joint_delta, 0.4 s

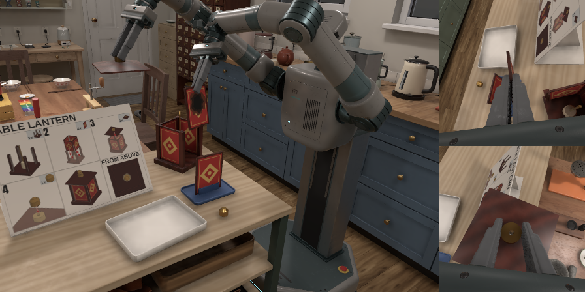R joints 135 32 -111 72 -73 75 29, 767 -246 421, 57 9 -82, 15 -99 0, 32. L joints 134 -7 -99 88 -82 99 101, 569 -95 323, 57 33 -75, 30 -94 -19, 4. Torso joints 571. Base. Camera 1144 849 626, -53 -74 -42, -82 57 4

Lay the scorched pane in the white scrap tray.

R501500500500500500500490 L469557395525438481330496 B500500500
